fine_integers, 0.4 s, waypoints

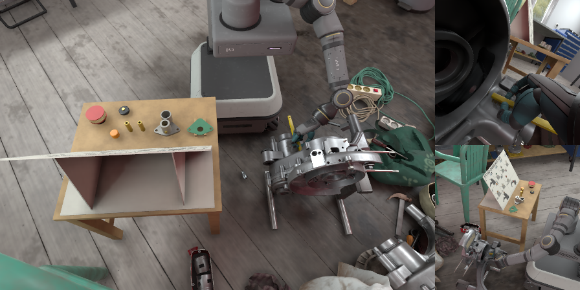R 466 194 299, 45 -15 -88, 9 -97 21, 1, tips 15 29 90, 16 47 92, 6 38 52. Base. Camera 881 -108 1099, -48 1 -88, 4 100 -1
46565,19449,29934,28728,2041,6728,67,1507,2897,9028,1573,4675,9168,552,3774,5247,0,0,0

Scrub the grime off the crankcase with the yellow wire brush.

46741,19344,29809,28879,2116,6651,0,1722,5205,7416,2072,2488,7205,552,3776,5239,70,37,3
